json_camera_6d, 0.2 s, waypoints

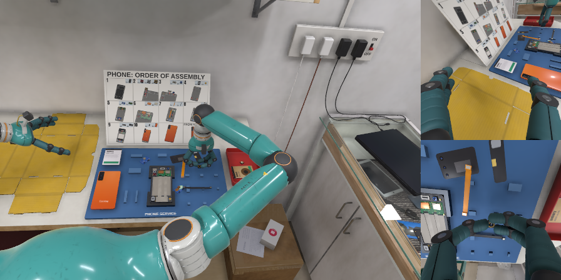R -42 95 1094, -10 75 66, 96 -9 25, 3, tips 0 -12 130, 12 4 129, -12 12 132. L -514 -14 994, 60 5 80, 54 71 -45, 126, tips 0 75 145, 12 -74 147, -12 -74 147. Base. Camera 849, 11 -75 -65
{"right": {"position": [-0.042, 0.095, 1.094], "rotation": [-0.246, -0.659, 0.711, 0.964, -0.092, 0.248], "gripper": 0.003, "thumb": [0.000, -0.012, 0.130], "index": [0.012, 0.004, 0.129], "middle": [-0.012, 0.012, 0.132]}, "left": {"position": [-0.514, -0.014, 0.994], "rotation": [0.596, -0.697, -0.399, 0.536, 0.715, -0.449], "gripper": 0.126, "thumb": [0.000, 0.075, 0.145], "index": [0.012, -0.074, 0.147], "middle": [-0.012, -0.074, 0.147]}, "base": [0.000, 0.000, 0.000]}

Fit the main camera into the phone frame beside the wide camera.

{"right": {"position": [-0.088, 0.090, 1.091], "rotation": [-0.255, -0.657, 0.710, 0.962, -0.099, 0.255], "gripper": 0.000, "thumb": [0.000, -0.007, 0.127], "index": [0.012, 0.004, 0.129], "middle": [-0.012, 0.005, 0.128]}, "left": {"position": [-0.514, -0.014, 0.994], "rotation": [0.593, -0.698, -0.402, 0.538, 0.714, -0.448], "gripper": 0.126, "thumb": [0.000, 0.075, 0.145], "index": [0.012, -0.074, 0.147], "middle": [-0.012, -0.074, 0.147]}, "base": [0.000, 0.000, 0.000]}
